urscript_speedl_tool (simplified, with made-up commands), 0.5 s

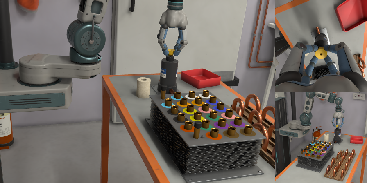R 152 352 1317, 0 100 0, 69 0 -72, 34, tips 0 -27 158, 27 0 158, 0 26 158, -27 0 158. Base. Camera 531, 2 38 93, 100 -6 0

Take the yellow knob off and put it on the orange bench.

speedl(in_tool([0.000, 0.000, 0.001, 0.01, 0.00, -2.05]), a=5)
rq_move(229)
set_thumb([0.000, 0.034, -0.018])
set_index([-0.052, 0.000, -0.031])
set_middle([0.000, -0.055, -0.029])
set_ring([0.052, 0.000, -0.028])
set_base([0.000, 0.000, 0.000])
